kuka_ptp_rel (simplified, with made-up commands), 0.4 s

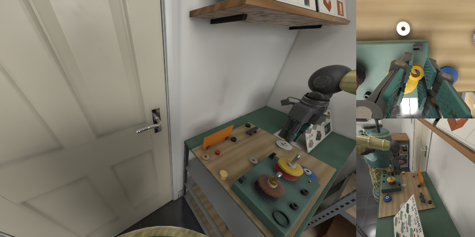R joints 135 38 56 107 -58 -78 11, 689 -144 226, 2 1 -100, 70 -71 1, 18. Torso joints 494. Camera 125 47 562, 70 45 -56, 54 -84 0

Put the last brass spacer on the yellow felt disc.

PTP_REL {A1 3.05, A2 4.64, A3 -1.33, A4 6.11, A5 -0.69, A6 -0.23, A7 1.31}
GRIP(0.0)
